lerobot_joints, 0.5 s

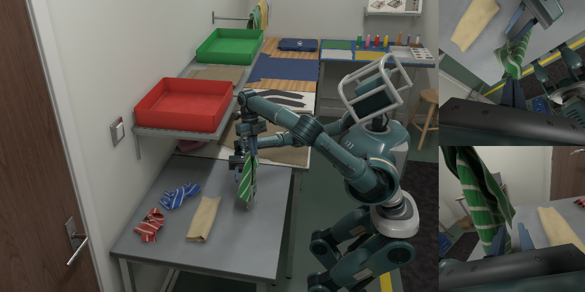R joints 61 15 -57 65 -54 64 -74, 526 87 124, -17 96 -20, 98 17 0, 26. L joints 134 11 -124 69 -45 104 -8, 471 120 284, -17 22 -96, -78 -62 0, 2. Torso joints 298. Base. Camera 267 1436 1095, 22 -83 -51, -97 -24 -3
{"right_j1.pos": 60.8, "right_j2.pos": 14.6, "right_j3.pos": -56.6, "right_j4.pos": 65.3, "right_j5.pos": -54.1, "right_j6.pos": 63.6, "right_j7.pos": -74.2, "right_grip.pos": 24, "left_j1.pos": 133.7, "left_j2.pos": 11.2, "left_j3.pos": -123.7, "left_j4.pos": 69.0, "left_j5.pos": -45.0, "left_j6.pos": 104.2, "left_j7.pos": -8.0, "left_grip.pos": 2, "t1.pos": 298.0, "forward.pos": 0.0, "left.pos": 0.0, "turn_left.pos": 0.0}

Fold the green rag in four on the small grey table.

{"right_j1.pos": 61.0, "right_j2.pos": 11.3, "right_j3.pos": -58.7, "right_j4.pos": 64.5, "right_j5.pos": -54.9, "right_j6.pos": 60.2, "right_j7.pos": -73.8, "right_grip.pos": 24, "left_j1.pos": 133.6, "left_j2.pos": 11.2, "left_j3.pos": -123.7, "left_j4.pos": 69.0, "left_j5.pos": -45.0, "left_j6.pos": 104.2, "left_j7.pos": -7.9, "left_grip.pos": 0, "t1.pos": 298.1, "forward.pos": 0.0, "left.pos": 0.1, "turn_left.pos": 0.0}
